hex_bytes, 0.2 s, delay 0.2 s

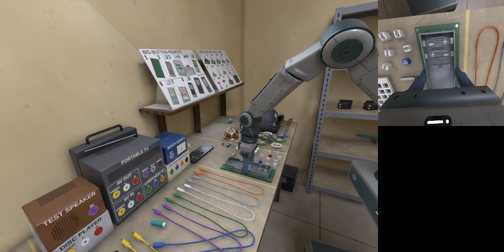R 230 452 676, 0 100 0, -58 0 -81, 69. Base. Camera 479, -3 33 94, 100 9 0

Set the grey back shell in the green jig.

8057FE7DA800800800508800800800
